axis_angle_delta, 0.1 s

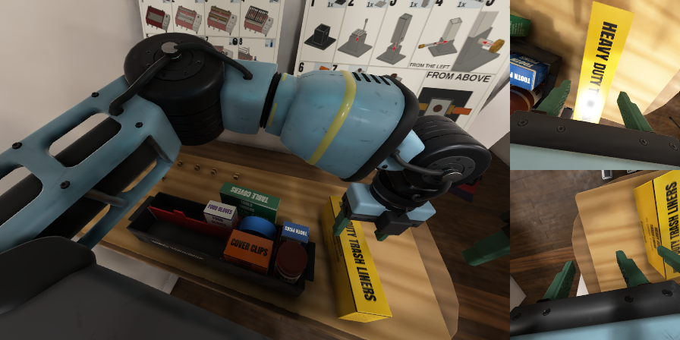R 393 -310 197, 0 1 -100, -1 100 1, 66. L 421 -133 139, -1 0 -100, 17 -98 0, 76. Base. Camera 198 25 478, 68 22 -70, 30 -95 0

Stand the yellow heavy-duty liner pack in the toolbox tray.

right position: 0.0 0.0 0.0
left position: 0.1 0.0 -0.7; rotation: 0.21 -0.67 0.71 0.7
